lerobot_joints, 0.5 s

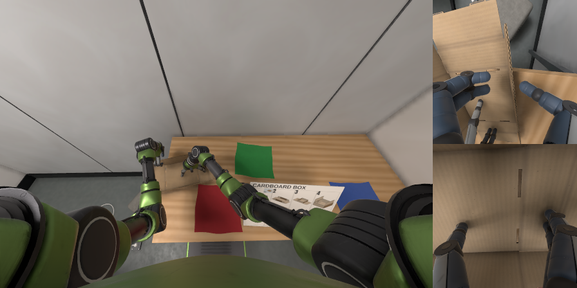R joints -36 24 58 39 -71 100, 483 150 16, 0 -1 -100, 27 -96 1, 126, tips 0 -74 146, 12 74 146, -12 74 147. L joints 17 9 89 11 -67 160, 543 351 72, -13 0 -99, 99 -3 -13, 43, tips 0 31 130, 12 -29 130, -12 -30 130. Torso joints 693. Base. Camera 102 0 907, 56 0 -83, -1 -100 0
{"right_j1.pos": -35.8, "right_j2.pos": 24.0, "right_j3.pos": 57.5, "right_j4.pos": 39.4, "right_j5.pos": -70.6, "right_j6.pos": 100.4, "right_grip.pos": 100, "right_thumb_x.pos": 0.0, "right_thumb_y.pos": -74.4, "right_thumb_z.pos": 145.5, "right_index_x.pos": 11.5, "right_index_y.pos": 74.0, "right_index_z.pos": 146.4, "right_middle_x.pos": -11.5, "right_middle_y.pos": 74.3, "right_middle_z.pos": 147.1, "left_j1.pos": 17.2, "left_j2.pos": 9.1, "left_j3.pos": 89.2, "left_j4.pos": 10.7, "left_j5.pos": -67.4, "left_j6.pos": 159.9, "left_grip.pos": 34, "left_thumb_x.pos": 0.0, "left_thumb_y.pos": 30.9, "left_thumb_z.pos": 129.5, "left_index_x.pos": 11.5, "left_index_y.pos": -29.5, "left_index_z.pos": 130.2, "left_middle_x.pos": -11.5, "left_middle_y.pos": -29.8, "left_middle_z.pos": 130.5, "t1.pos": 692.8, "forward.pos": 0.0, "left.pos": 0.0, "turn_left.pos": 0.0}

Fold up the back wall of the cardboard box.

{"right_j1.pos": -35.8, "right_j2.pos": 24.2, "right_j3.pos": 55.0, "right_j4.pos": 39.7, "right_j5.pos": -69.2, "right_j6.pos": 99.4, "right_grip.pos": 93, "right_thumb_x.pos": 0.0, "right_thumb_y.pos": -70.6, "right_thumb_z.pos": 148.5, "right_index_x.pos": 11.5, "right_index_y.pos": 67.5, "right_index_z.pos": 148.9, "right_middle_x.pos": -11.5, "right_middle_y.pos": 68.7, "right_middle_z.pos": 149.5, "left_j1.pos": 22.1, "left_j2.pos": 13.8, "left_j3.pos": 88.9, "left_j4.pos": 19.0, "left_j5.pos": -77.3, "left_j6.pos": 143.0, "left_grip.pos": 35, "left_thumb_x.pos": 0.0, "left_thumb_y.pos": 31.1, "left_thumb_z.pos": 129.4, "left_index_x.pos": 11.5, "left_index_y.pos": -29.5, "left_index_z.pos": 130.2, "left_middle_x.pos": -11.5, "left_middle_y.pos": -29.5, "left_middle_z.pos": 130.4, "t1.pos": 691.8, "forward.pos": -0.1, "left.pos": -0.1, "turn_left.pos": 0.0}
